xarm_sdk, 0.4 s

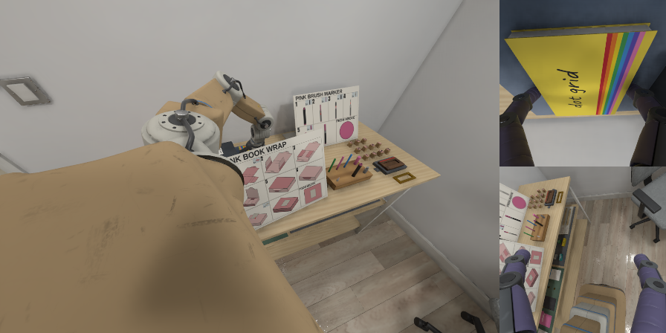R 402 -155 491, 58 35 -73, 10 -93 -36, 126, tips 0 -74 146, 0 74 147. L 303 708 23, 3 46 -89, -100 7 0, 105, tips 0 61 146, 0 -61 147. Base. Head 69 46. Camera 46 75 623, 25 65 -72, 93 -36 0
right.set_servo_cartesian([402.2, -155.1, 491.0, -153.6, -35.2, -9.9])
right.set_gripper_position(850)
right.move_thumb(0.0, -74.4, 146.1)
right.move_index(0.0, 73.6, 146.7)
left.set_servo_cartesian([302.7, 708.5, 23.4, -179.9, 27.5, -93.8])
left.set_gripper_position(711)
left.move_thumb(0.0, 61.3, 146.5)
left.move_index(0.0, -60.7, 147.1)
base.move(0.0, 0.0, 0.0)
head.move(68.8, 45.9)

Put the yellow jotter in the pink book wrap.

right.set_servo_cartesian([402.3, -155.1, 491.0, -153.6, -35.2, -10.0])
left.set_servo_cartesian([301.8, 708.4, 20.7, -180.1, 27.3, -93.9])
left.set_gripper_position(569)
left.move_thumb(0.0, 36.9, 147.1)
left.move_index(0.0, -26.1, 146.9)
base.move(0.1, 0.0, 0.0)
